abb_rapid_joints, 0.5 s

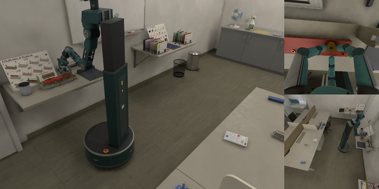R joints 17 17 99 34 -92 129, 499 -61 79, 0 0 -100, -73 -69 0, 35, tips 0 -26 152, 22 13 152, -22 13 152. Torso joints 675. Base. Camera -908 1329 950, 32 -79 -52, -92 -39 2
MoveAbsJ [16.6,16.7,99.3,33.9,-92.5,128.6], vmax, fine, tool0;
g_MoveTo 34.9;
Set_thumb [0.0,-25.8,151.8];
Set_index [22.1,12.8,151.9];
Set_middle [-22.4,13.0,152.2];
Set_torso [674.7];
Set_base [0.0,0.0,0.0];

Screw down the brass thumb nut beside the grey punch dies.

MoveAbsJ [19.2,21.7,91.5,34.9,-91.4,125.1], vmax, fine, tool0;
g_MoveTo 34.5;
Set_thumb [0.0,-24.0,152.2];
Set_index [22.4,12.7,151.9];
Set_middle [-22.7,12.9,152.2];
